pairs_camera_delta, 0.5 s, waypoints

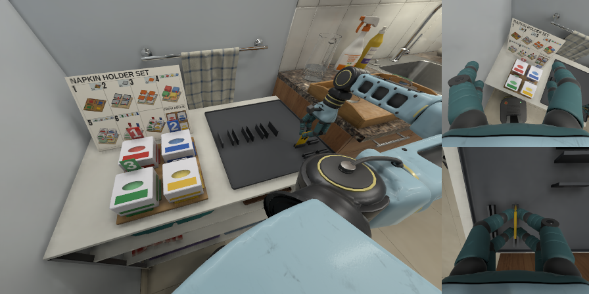R 355 -56 607, -21 69 69, -28 -72 63, 0, tips 19 -7 131, 19 8 131, -19 7 131, -19 -8 131. L -285 -216 51, -37 11 92, 77 -51 37, 112, tips 19 66 131, 19 -66 131, -19 -66 131, -19 66 131. Base. Head -41 49. Camera 505, 0 -66 -75

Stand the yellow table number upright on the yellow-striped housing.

R: position x=-65 y=-33 z=-62 rotation rx=-0.4 ry=-1.3 rz=+1.3 thumb thumb_x=+0 thumb_y=+9 thumb_z=-4 index index_x=+0 index_y=-15 index_z=-7 middle middle_x=+0 middle_y=-14 middle_z=-6 ring ring_x=+0 ring_y=+13 ring_z=-6 | L: position x=+0 y=+0 z=+0 | base forward=+0 left=+0 turn_left=+0.0
